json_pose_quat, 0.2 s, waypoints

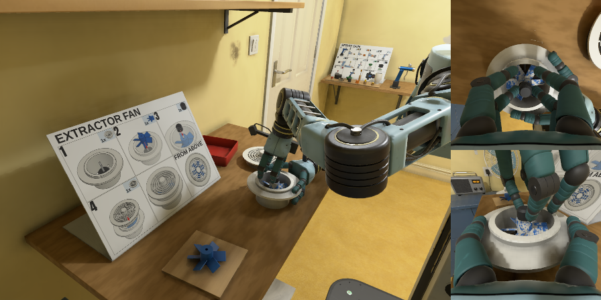R 404 223 43, 39 92 -11, 92 -39 1, 112, tips 20 -68 130, 19 70 129, -19 70 130, -19 -70 129. L 427 241 80, 18 2 -98, 12 -99 0, 23, tips 18 20 131, 19 -20 131, -19 -17 130, -19 16 130. Base. Camera 162 936 520, 45 -77 -45, -85 -52 2
{"right": {"position": [0.404, 0.223, 0.043], "rotation": [0.367, -0.618, -0.415, -0.558], "gripper": 0.112, "thumb": [0.020, -0.068, 0.130], "index": [0.019, 0.070, 0.129], "middle": [-0.019, 0.070, 0.130], "ring": [-0.019, -0.070, 0.129]}, "left": {"position": [0.427, 0.241, 0.080], "rotation": [0.004, -0.994, -0.058, -0.093], "gripper": 0.023, "thumb": [0.018, 0.020, 0.131], "index": [0.019, -0.020, 0.131], "middle": [-0.019, -0.017, 0.130], "ring": [-0.019, 0.016, 0.130]}, "base": [0.000, 0.000, 0.000]}

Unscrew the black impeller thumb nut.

{"right": {"position": [0.404, 0.224, 0.038], "rotation": [0.367, -0.621, -0.415, -0.555], "thumb": [0.018, -0.068, 0.130], "index": [0.019, 0.071, 0.129]}, "left": {"position": [0.422, 0.251, 0.080], "rotation": [0.032, -0.927, -0.362, -0.087], "index": [0.019, -0.019, 0.131], "middle": [-0.019, 0.001, 0.122], "ring": [-0.019, -0.002, 0.122]}}
